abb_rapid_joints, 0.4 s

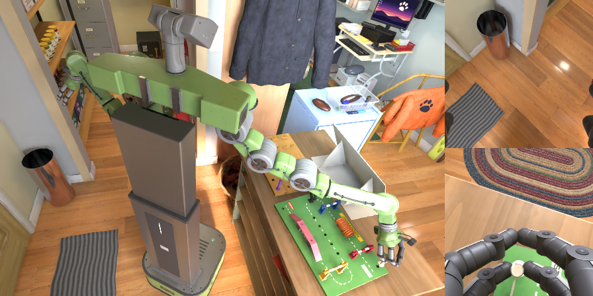R joints 84 45 19 27 136 75 -69, 66 -910 114, -30 -49 -82, -86 51 1, 0, tips 18 -7 146, 18 6 146, -18 10 147, -18 -13 147. L joints 84 -14 84 68 128 140 -147, 138 676 316, 9 49 -87, 99 -17 0, 126, tips 18 74 147, 18 -74 147, -18 -74 147, -18 74 147. Torso joints 747. Base. Camera -605 -420 1093, 67 25 -70, 41 -91 6
T_ROB_R: MoveAbsJ [84.1,45.1,19.0,26.9,136.2,75.2,-69.4], vmax, fine, tool0;
T_ROB_R: g_MoveTo 0.0;
T_ROB_R: Set_thumb [18.4,-7.3,145.8];
T_ROB_R: Set_index [18.4,5.8,145.7];
T_ROB_R: Set_middle [-18.4,10.4,147.0];
T_ROB_R: Set_ring [-18.4,-13.3,147.0];
T_ROB_L: MoveAbsJ [84.2,-13.5,83.9,68.4,128.0,140.2,-147.0], vmax, fine, tool0;
T_ROB_L: g_MoveTo 126.1;
T_ROB_L: Set_thumb [18.4,74.0,146.6];
T_ROB_L: Set_index [18.4,-74.1,146.5];
T_ROB_L: Set_middle [-18.4,-74.1,146.5];
T_ROB_L: Set_ring [-18.4,74.1,146.5];
Set_torso [747.0];
Set_base [0.0,0.0,0.0];

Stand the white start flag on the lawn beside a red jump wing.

T_ROB_R: MoveAbsJ [84.1,45.2,17.8,26.9,136.7,73.4,-68.3], vmax, fine, tool0;
T_ROB_R: Set_thumb [18.4,-5.2,144.9];
T_ROB_R: Set_index [18.4,2.5,144.2];
T_ROB_R: Set_middle [-18.4,2.7,144.2];
T_ROB_R: Set_ring [-18.4,-7.1,144.9];
T_ROB_L: MoveAbsJ [84.2,-13.6,83.9,68.5,128.0,140.2,-147.0], vmax, fine, tool0;
